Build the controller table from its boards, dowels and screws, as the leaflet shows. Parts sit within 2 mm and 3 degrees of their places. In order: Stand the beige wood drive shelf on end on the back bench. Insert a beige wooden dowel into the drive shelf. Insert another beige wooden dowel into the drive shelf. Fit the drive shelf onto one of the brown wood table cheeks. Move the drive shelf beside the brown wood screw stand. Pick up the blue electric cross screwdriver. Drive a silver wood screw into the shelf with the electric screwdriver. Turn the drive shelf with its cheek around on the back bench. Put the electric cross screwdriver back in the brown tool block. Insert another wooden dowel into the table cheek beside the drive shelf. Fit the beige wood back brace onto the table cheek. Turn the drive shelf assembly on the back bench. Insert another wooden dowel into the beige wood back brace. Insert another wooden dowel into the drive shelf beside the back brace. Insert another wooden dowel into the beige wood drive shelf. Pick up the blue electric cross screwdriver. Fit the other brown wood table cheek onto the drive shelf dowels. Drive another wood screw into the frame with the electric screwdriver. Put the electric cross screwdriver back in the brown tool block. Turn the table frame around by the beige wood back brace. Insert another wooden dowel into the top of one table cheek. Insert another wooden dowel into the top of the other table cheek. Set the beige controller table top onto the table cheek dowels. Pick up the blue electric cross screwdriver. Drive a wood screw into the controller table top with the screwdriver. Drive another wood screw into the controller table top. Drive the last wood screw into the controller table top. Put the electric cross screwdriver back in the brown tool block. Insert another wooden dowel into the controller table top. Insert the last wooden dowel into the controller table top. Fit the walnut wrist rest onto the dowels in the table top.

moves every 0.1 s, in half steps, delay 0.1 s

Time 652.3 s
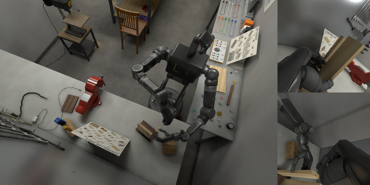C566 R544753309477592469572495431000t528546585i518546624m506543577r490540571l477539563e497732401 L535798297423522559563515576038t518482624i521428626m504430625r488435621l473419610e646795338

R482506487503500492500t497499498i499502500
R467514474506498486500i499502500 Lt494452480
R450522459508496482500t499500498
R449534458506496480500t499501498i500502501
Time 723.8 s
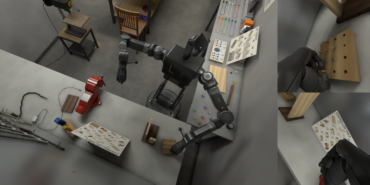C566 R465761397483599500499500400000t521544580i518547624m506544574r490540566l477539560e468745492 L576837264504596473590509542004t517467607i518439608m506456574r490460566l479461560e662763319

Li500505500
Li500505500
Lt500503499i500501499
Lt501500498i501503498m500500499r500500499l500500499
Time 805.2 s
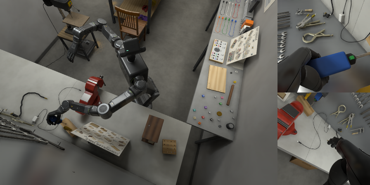C566 R359762464486599509448500415096t515469612i521624612m504624614r488624610l471620589e409746544 L326784314474552419595502470004t513466622i520439624m506454622r488446620l473446609e437747328

L503520500
L503534500
L504546499
L504552499
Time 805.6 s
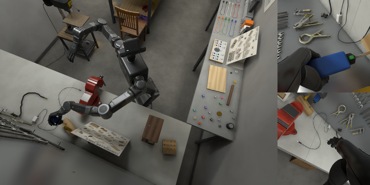C566 R359762464486599509448500415096t515469612i521624612m504624614r488624610l471620589e409746544 L326790314474552419595502470004t513466622i520439624m504455621r488446620l473446609e437750328

L503546500e497520508
L503536500
L503522500
hold
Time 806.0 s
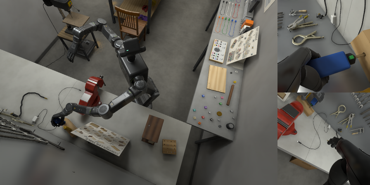C566 R359762464486599509448500415096t515469612i521624612m504624614r488624610l471620589e409745544 L326799314474552419595502470004t513466622i520439624m504455621r488446620l473446609e436755329

hold
hold
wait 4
Lt501482494i500510497m500502499r500501500
Lt499500500i500501500m500501500r500501500
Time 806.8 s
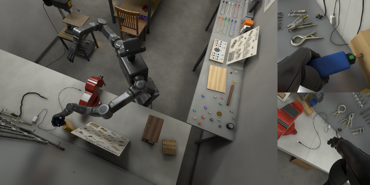C566 R359762464486599509448500415096t515469612i521624612m504624614r488624610l471620589e409745544 L326800314474552419595502470004t513466622i520439624m504455621r488446620l473446609e436756329

Lt500501500i500499500m500499500r500499500l500499500
Lt500500499i500499500m500498500r500498500l500498500
Lt500500499i500499500m500497500r500497500l500497500
Lt499501500i500498500m500497500r500497500l500496500
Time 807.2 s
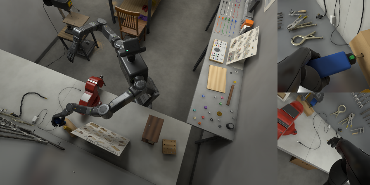C566 R359762464486599509448500415096t515469612i521624612m504624614r488624610l471620589e409745544 L326800314474552419595502470010t514470622i520436624m504453621r488445620l473444609e436756329

Lt500508501i500490501m500485502r500486501l500488500
Lt501516502i501481501m500479503r500481501l500484501
Lt502518502i501480501m500476503r500478501l499479501
Lt501518501i501482500m500478502r500485501l499478499
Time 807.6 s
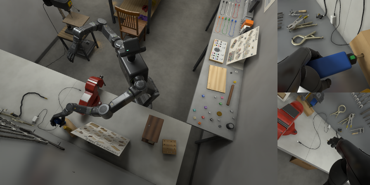C566 R359762464486599509448500415096t515469612i521624612m504624614r488624610l471620589e409745544 L326800314474552419595502470038t514481624i520421625m504435624r488428622l473429610e436755329

Lt501509500i500491500m500482501r500487500l500484499
L503500500499500501500i500498500
Lt500501500i500502500l501499500
Li500504500m500498500l501500500
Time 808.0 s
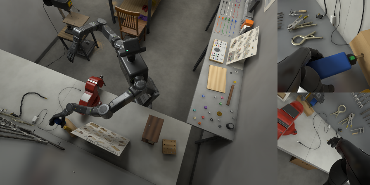C566 R359762464486599509448500415096t515469612i521624612m504624614r488624610l471620589e409745544 L326800314473551419595502470066t515493624i521410626m504414626r488413622l472410609e436756329

L504492504
L509484516
L515474530
L519468546
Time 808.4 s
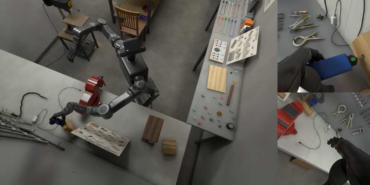C566 R359762464486599509448500415096t515469612i521624612m504624614r488624610l471620589e409745544 L327798317473551418595502470066t515494625i521413625m504413626r488412622l473410609e437755329

L521464554
L523462556
L521466549
L516474537
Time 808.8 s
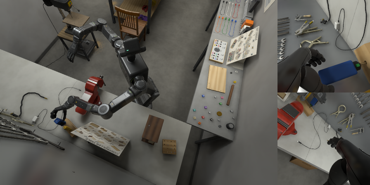C566 R359762464486599509448500415096t515469612i521624612m504624614r488624610l471620589e409745544 L330791328473551418595503470066t515494625i521413625m504413626r488412622l473410609e437751328

L509484521
hold
hold
L503496497
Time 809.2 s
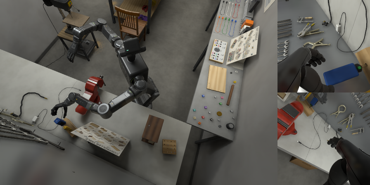C566 R359762464486599509448500415096t515469612i521624612m504624614r488624610l471620589e409745544 L332789332473551418595502470066t515494625i521413625m504413626r488412622l473410609e437750328

hold
hold
L506500497503500500500
L509502497510496499500
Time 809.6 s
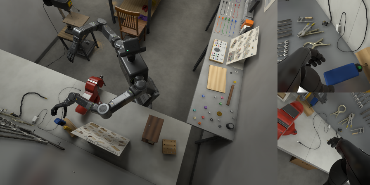C566 R359762464486599509448500415096t515469612i521624612m504624614r488624610l471620589e409745544 L332789332473551418595502470066t515494625i521413625m504413626r488412622l473410609e437749328

L514506495518492499500
L519508493528490498500e506498489
L524512491538486497500
L528510495545482496500
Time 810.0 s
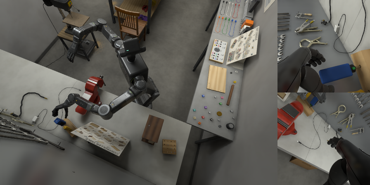C566 R359762464486599509448500414096t515469612i521624612m504624614r488624610l471620589e409746544 L335791332479564426597506477066t515494625i521413625m504413626r488412622l473410609e438750327

L534506498554480496500
L540504504564478495500
L545500504571474493500
L548490504575472492500r499505500
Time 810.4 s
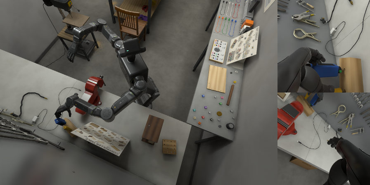C566 R359762465486599509448500415096t515469612i521624612m504624614r488624610l471620589e409746544 L342793334490589456599509494066t515494625i521413625m504413626r488409621l473410609e442751321

L548472513582474494500
L550450518585476494500r500501500
L555432520586478492500r500499500
L559410519588480494500
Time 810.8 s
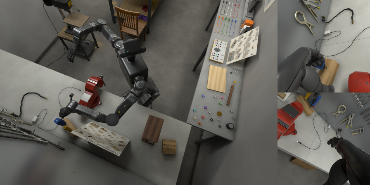C566 R359762464486599509448500414096t515469612i521624612m504624614r488624610l471620589e409746544 L352787339497599512599501516066t515494625i521413625m504413626r487413621l473410609e450755314

L565390513589484495500
L572370506588490497500e555504465
L582356497586496498500e559504466
L591346488581500501500e559504469
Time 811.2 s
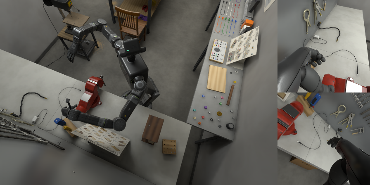C566 R359761464486599509448500415096t515469612i521624612m504624614r488624610l471620589e409746544 L365762344495573568597486522066t515494625i521413625m504413626r487412621l473410609e461757306

L602344480576506502500e559506472
L614340475573512505500e563504473
L625342469566516506500e559504478
L632352468556518507500e554502482
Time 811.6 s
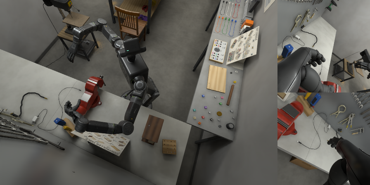C566 R359762464486599509448500415096t515469612i521624612m504624614r488624610l471620589e409746544 L387728341498528596598480508066t515494625i521413625m504413626r487412621l473410609e474757300

L637362470549520508500e554502484
L637378472542522510500e548500487
L634394475535524511500e546500490
L625410478529522511500e541496491
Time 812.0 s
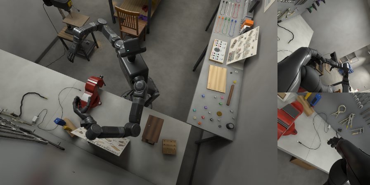C566 R359762464486599509448500415096t515469612i521624612m504624614r488624610l471620589e409746544 L416700335511495599599487489066t515494625i521413625m504413626r487412621l473410609e486757296

L615424482524522511500e536498494
L601440487517520509500
L585452491513516507500
L562466493510512505500
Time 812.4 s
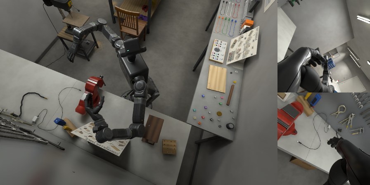C566 R359761464486599509448500415096t515469612i521624612m504624614r488624610l471620589e409745544 L440684331525482595596497474066t515494625i521413625m504413626r487412621l473410609e494757295

L544476497506510503500
L524486499503506503500
hold
hold
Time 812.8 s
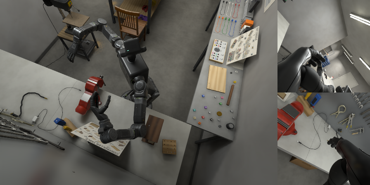C566 R359761464486599509448500415096t515469612i521624612m504624614r488624610l471620589e409745544 L448680330531478593595500469066t515494625i521413625m504413626r487412621l473410609e497757295

hold
hold
L499500501
L497502503
hold
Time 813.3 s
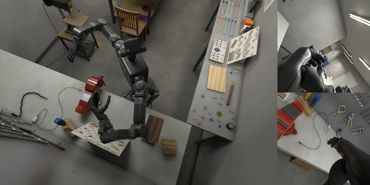C566 R359761464486599509448500415096t515469612i521624612m504624614r488624610l471620589e409745544 L448680330531478593595500469066t515494625i521413625m504413626r487412621l473410609e497757295

hold
hold
L507506499504510502500t500495500i500505500m500506500r500506500l500506500
L514514498508520503500t500490500i500511500m500511500r500512500l500512500e472534508
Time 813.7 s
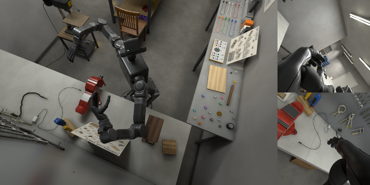C566 R359761464486599509448500415096t515469612i521624612m504624614r488624610l471620589e409745544 L447681331531478592595500468066t515494625i521413625m504413626r487412621l473411609e497757295

L518522496514528503500t500489500i500511500m500511500r500511500e446556516
L521526496517534506500t500496500i500505500m500505500r500505500e430568525
L500500497500500500500t500497500i500503500m500503500r500502500
Lt500500499
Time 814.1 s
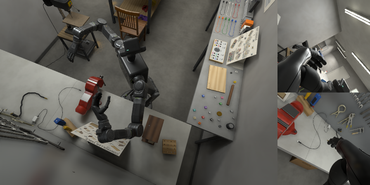C566 R359762465486599509448500415096t515469612i521624612m504624614r488624610l471620589e409745544 L449683331541475588591503459045t515484625i521424626m504424626r487423621l473422609e492762296

Lt500497499i500503499m500502499
Lt500496499r500501500
Li500502500
Lt500500501i500498501m500499501
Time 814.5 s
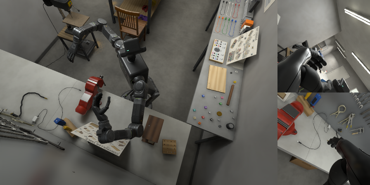C566 R359762464486599509448500415096t515469612i521624612m504624614r488624610l471620589e409746544 L450683330541475588591503458039t515481624i521427625m504426625r487424621l473422609e492762296

L499498501499498501500t500501501
L484500504496494504500m500499500
L463504508490490510500e486484500
L440508513481484515500e483472500
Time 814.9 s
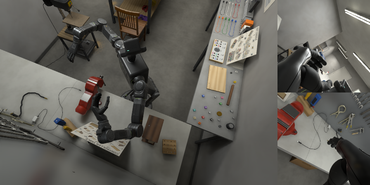C566 R359761464486599509448500415096t515469612i521624612m504624614r488624610l471620589e409746544 L448683331539478589592504461041t515481625i521425626m504425625r487425621l473422609e491762296

L423512515474478519500e477460499
L412516517467474523500e473452501
L405522516458472526500e472444502
L406524512453472526500e476442504
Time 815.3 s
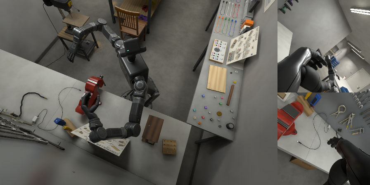C566 R359761464486599509448500415096t515469612i521624612m504624614r488624610l471620589e409745544 L430687334526502596596512474041t515481625i521425626m504425625r487425621l473422609e486754296

L414524505451474524500e481440507
L426522498453478520500e486446508
L442520491459480517500e494452506
L461516490466484513500e498464504
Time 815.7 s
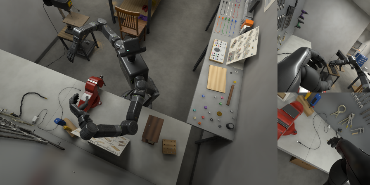C566 R359762464486599509448500415096t515469612i521624612m504624614r488624610l471620589e409745544 L412694334508537593597520484041t515481625i521425626m504425625r487425621l473422609e482742297

L478506494479490509500e500478503
Le499494501
hold
hold
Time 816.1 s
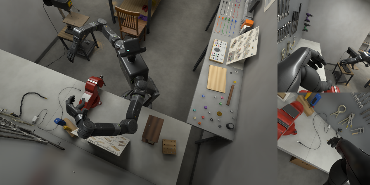C566 R359762464486599509448500415096t515469612i521624612m504624614r488624610l471620589e409746544 L408696332500549587597523487041t515481625i521425626m504425625r487425621l473422609e481737298

hold
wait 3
L503500500
hold
L503498500
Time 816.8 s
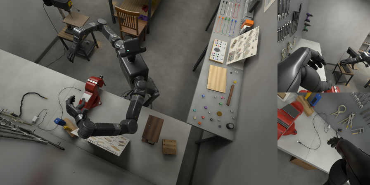C566 R359761464486599509448500415096t515469612i521624612m504624614r488624610l471620589e409746544 L408696332500549587597523487041t515481625i521425626m504425625r487425621l473422609e481738298

hold
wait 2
B499501502
L503498500 B495504511
B488508524
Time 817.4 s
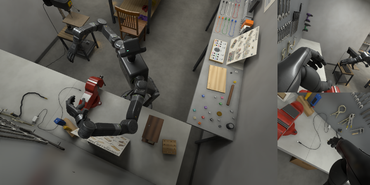C566 R359762463486599509449500414096t515469612i521624612m504624614r488624610l471620589e409746544 L408696332500549587597523488041t515481625i521425626m504425625r487425621l473422609e482738298

B481513538
L516496496499500501500 B475517549
B470519558
B465521567
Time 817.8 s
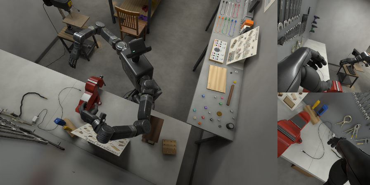C566 R366762446485599507460500409096t515469612i521624612m504624614r488624610l471620589e406746534 L432696322489549586597523499041t515481625i521425626m504425625r487425621l473422609e505737297

B463523571
B463523573
B462523574
B463523573
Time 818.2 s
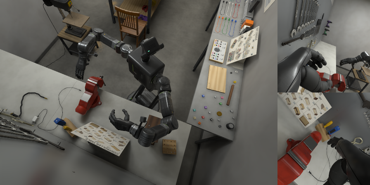C566 R384761418484599504480500402096t515469612i521624612m504624614r488624610l471620589e404746514 L475696311470549582595523521041t515481625i521425626m504425625r487425621l473422609e549737303

B467521565
B471518557
B476516548
B482512536
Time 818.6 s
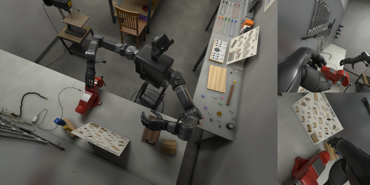C566 R406761398483599500500500400096t515469612i521624612m504624614r488624610l471620589e406746494 L515696310455549575589523539041t515481625i521425626m504425625r487425621l473422609e591737317

B488508524
B495503510
hold
hold
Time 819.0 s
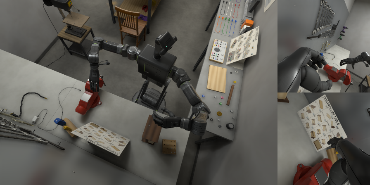C566 R412761393483599499505500400096t515469612i521624612m504624614r488624610l471620589e408746487 L527696312451549572587523544041t515481625i521425626m504425625r487425621l473422609e606737325

hold
hold
hold
hold
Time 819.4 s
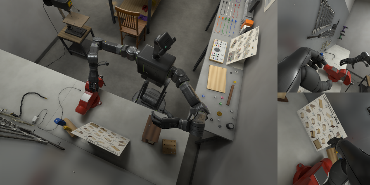C566 R411762392483599499505500400096t515469612i521624612m504624614r488624610l471620589e408746487 L525696311451549572587522544041t515481625i521425626m504425625r487425621l473422609e606737325

hold
hold
hold
Le490508495
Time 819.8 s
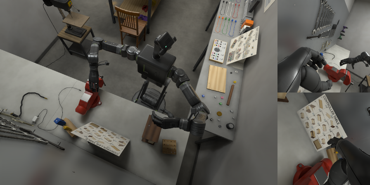C566 R411761393483599499505500400096t515469612i521624612m504624614r488624610l471620589e408746487 L526696311451549572587523544041t515481625i521425626m504425625r487425621l473422609e606737325

Le476516489
Le469522488
Le468524489
Le469520491
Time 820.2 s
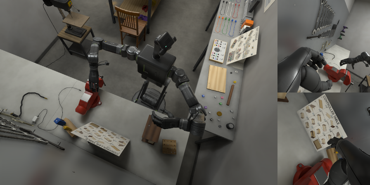C566 R411762393483599499505500400096t515469612i521624612m504624614r488624610l471620589e408746487 L526696311451549572587523544041t515481625i521425626m504425625r487425621l473422609e602740323

Le466518491
hold
Le486506497
hold
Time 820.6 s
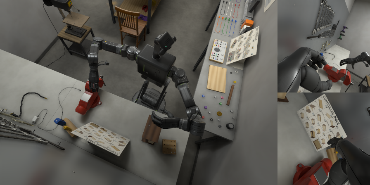C566 R411762393483599499505500400096t515469612i521624612m504624614r488624610l471620589e408745487 L526696311451549572587523544041t515481625i521425626m504425625r487425621l473422609e596744321

hold
hold
hold
L509514495503496503500
L516534485508490506500
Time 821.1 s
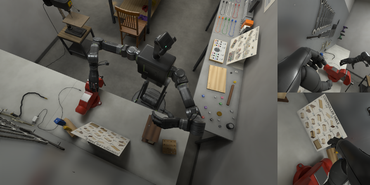C566 R411761393483599499505500400096t515469612i521624612m504624614r488624610l471620589e408746487 L526696311451549572587523544041t515481625i521425626m504425625r487425621l473422609e595744321

L526558472514486509500
L535576464518482510500
L539588457521478513500
L538594456522476515500
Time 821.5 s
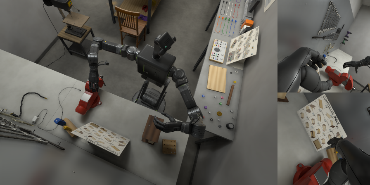C566 R411762393483599499505500400096t515469612i521624612m504624614r488624610l471620589e408746487 L530707306442540571581523554041t515481625i521425626m504425625r487425621l473422609e605757324

L535598453521478513500
L534598454519480512500
L531600454519480512500e548560548
L528602454519480512500e540558548
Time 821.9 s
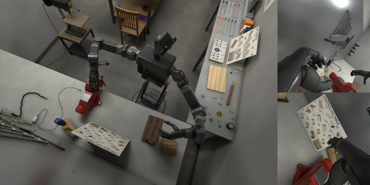C566 R411761393483599499505500400096t515469612i521624612m504624614r488624610l471620589e408746487 L537726296427523565568521570041t515481625i521425626m504425625r487425621l473422609e618773333

L525600457518482513500e524556543
L522604457518482513500
L518602458519482512500
L515606461519482512500
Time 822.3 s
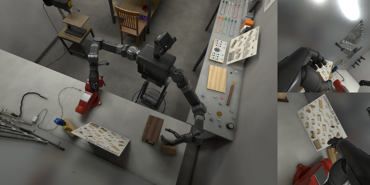C566 R411761393483599499505500400096t515469612i521624612m504624614r488624610l471620589e408746487 L542747286417507556556517581041t515481625i521425626m504425625r487425621l473422609e624785342

L508606465521484513500
L501608469521484513500
L485598478521484513500e476554533
L471584489521484513500
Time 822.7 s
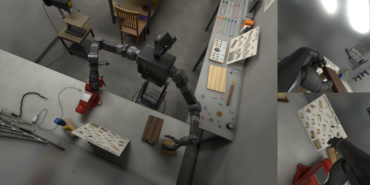C566 R411761393483599499505500400096t515469612i521624612m504624614r488624610l471620589e408746487 L544770278411491544544509589041t515481625i521425626m504425625r487425621l473422609e620798350

L466560499518488510500
L472534505511492506500
L483514505506494503500
hold
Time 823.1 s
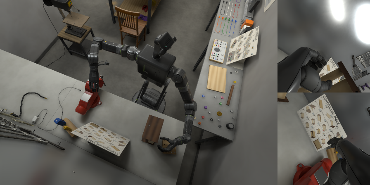C566 R411761393483599499505500400096t515469612i521624612m504624614r488624610l471620589e408746487 L538783276408479535535501594041t515481625i521425626m504425625r487425621l473422609e616807355

hold
hold
L489496505
L476492509501500499500
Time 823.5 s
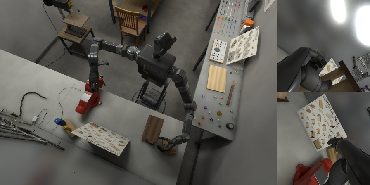C566 R411761393483599499505500400096t515469612i521624612m504624614r488624610l471620589e408746487 L538783276408478533534500594041t515481625i521425626m504425625r487425621l473422609e616807356

L466488513
L463488513
L460490516
L463490513
